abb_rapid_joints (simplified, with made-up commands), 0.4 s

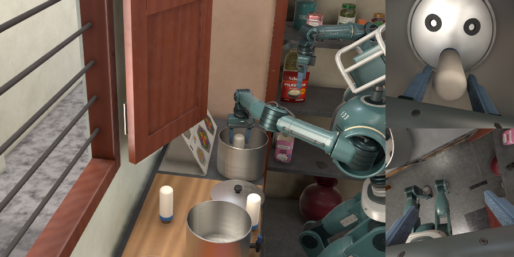R joints -7 131 37 115 -43 92 -137, 322 -264 356, 0 0 -100, 0 -100 0, 110. L joints 99 -6 -108 56 -72 79 -6, 525 -69 116, 1 -1 -100, 91 43 0, 57. Torso joints 334. Base. Camera 130 1647 1092, 29 -83 -47, -94 -35 3
T_ROB_R: MoveAbsJ [-7.3,130.7,36.9,115.1,-42.7,92.4,-137.4], v10, fine, tool0;
T_ROB_R: g_MoveTo 110.0;
T_ROB_L: MoveAbsJ [99.0,-6.1,-107.8,55.7,-71.8,79.1,-6.0], v10, fine, tool0;
T_ROB_L: g_MoveTo 57.5;
Set_torso [333.8];
Set_base [0.0,0.0,0.0];

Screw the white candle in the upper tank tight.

T_ROB_L: MoveAbsJ [98.9,-6.6,-107.8,54.9,-71.7,79.8,-6.3], v10, fine, tool0;
T_ROB_L: g_MoveTo 35.5;
Set_base [-0.1,0.2,0.0];
